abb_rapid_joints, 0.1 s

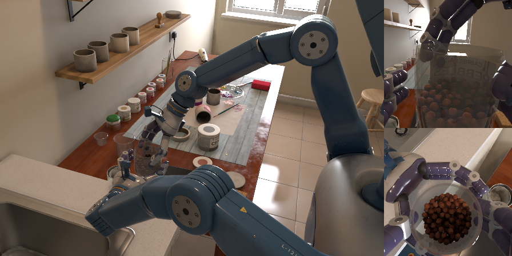R joints 157 2 102 34 -33 24, 622 -159 267, 42 32 -85, 64 -77 2, 68, tips 0 -46 145, 12 39 147, -12 40 147. L joints 112 -19 64 107 -82 -45, 631 -168 230, 0 -100 0, -100 0 0, 98, tips 0 58 146, 12 -57 146, -12 -57 147. Torso joints 640. Camera 293 522 832, 24 -81 -53, -95 -32 5
T_ROB_R: MoveAbsJ [156.9,2.1,101.9,33.6,-33.0,23.7], vmax, fine, tool0;
T_ROB_R: g_MoveTo 67.6;
T_ROB_R: Set_thumb [0.0,-45.5,145.4];
T_ROB_R: Set_index [11.5,38.8,146.5];
T_ROB_R: Set_middle [-11.5,39.6,146.7];
T_ROB_L: MoveAbsJ [112.0,-18.9,63.9,107.1,-81.8,-44.5], vmax, fine, tool0;
T_ROB_L: g_MoveTo 97.6;
T_ROB_L: Set_thumb [0.0,57.9,145.6];
T_ROB_L: Set_index [11.5,-57.0,146.4];
T_ROB_L: Set_middle [-11.5,-56.6,146.9];
Set_torso [640.1];

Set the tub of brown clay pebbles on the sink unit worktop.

T_ROB_R: MoveAbsJ [156.6,-1.8,101.5,39.3,-33.8,21.8], vmax, fine, tool0;
T_ROB_R: g_MoveTo 53.1;
T_ROB_R: Set_thumb [0.0,-19.6,141.3];
T_ROB_R: Set_index [11.5,17.6,143.2];
T_ROB_R: Set_middle [-11.5,17.4,143.2];
T_ROB_L: Set_thumb [0.0,58.3,145.9];
T_ROB_L: Set_index [11.5,-57.0,147.1];
T_ROB_L: Set_middle [-11.5,-56.5,146.8];
